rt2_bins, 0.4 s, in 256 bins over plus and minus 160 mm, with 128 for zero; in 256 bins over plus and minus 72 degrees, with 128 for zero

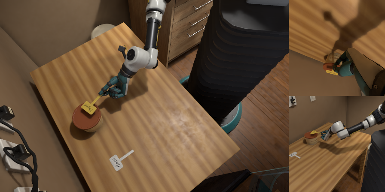R 353 -583 874, 65 -76 -10, 4 16 -99, 0, tips 16 41 124, 17 53 125, 7 45 63, -10 43 56, -22 42 50. Camera 682 -314 1613, -42 -11 -90, -17 98 -4

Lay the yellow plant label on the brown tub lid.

0 146 118 123 130 127 127 255 128 128 128 128 128 128 128 128 128 128 128 128 128 128 128
